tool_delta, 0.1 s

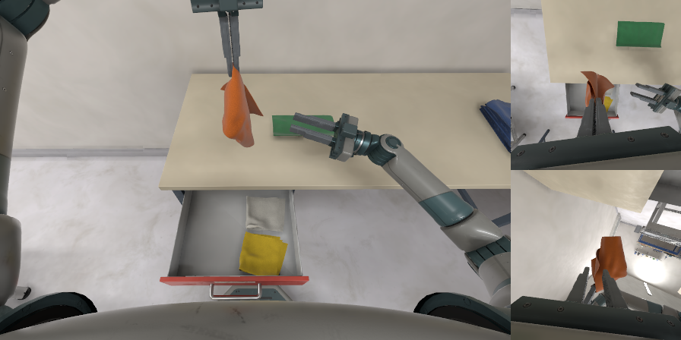R 118 425 462, -95 -12 30, -32 18 -93, 31. L -52 272 474, 2 100 -9, 98 0 17, 3. Base. Head 0 55. Camera 1508, 0 82 57, 100 0 0

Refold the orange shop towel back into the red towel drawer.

R501509516512494494497 L500500500500500500503
